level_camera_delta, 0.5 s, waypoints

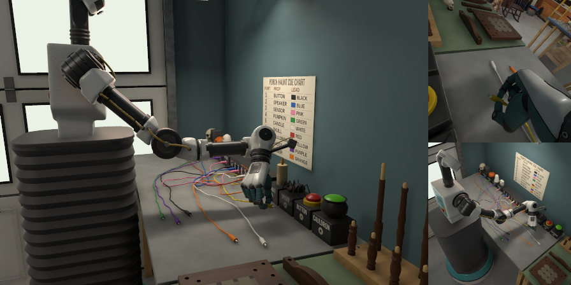R 146 376 903, 20 97 -12, -55 1 -84, 1, tips 17 33 107, 19 53 109, 7 45 62, -10 43 56, -22 42 51. Base. Camera 419, 0 19 98, 100 2 0

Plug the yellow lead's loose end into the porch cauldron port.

R484497482515467500499t500501497i502490493m500499500r500499500l501499500 B500500500
